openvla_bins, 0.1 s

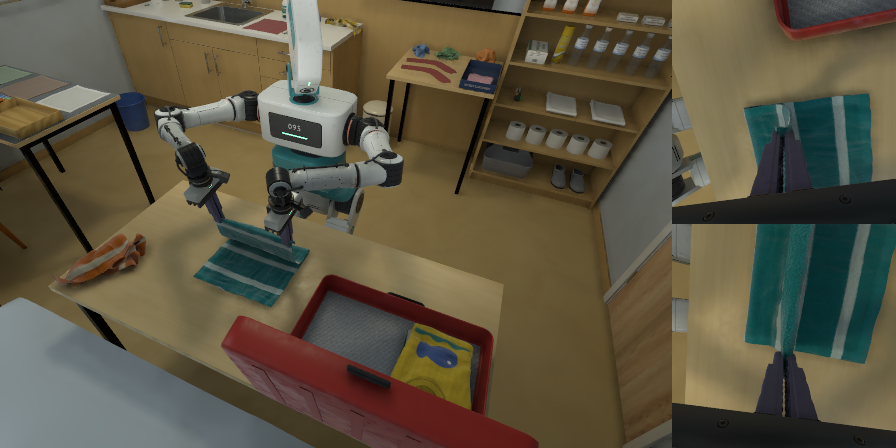R -385 -21 1206, 6 65 76, -40 71 -58, 4. L -150 55 1136, -1 63 78, -41 71 -57, 4. Base. Camera 968, 3 -73 -69

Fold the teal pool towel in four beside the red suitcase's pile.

124 141 128 129 128 128 4 124 141 127 129 129 128 0 128 128 128
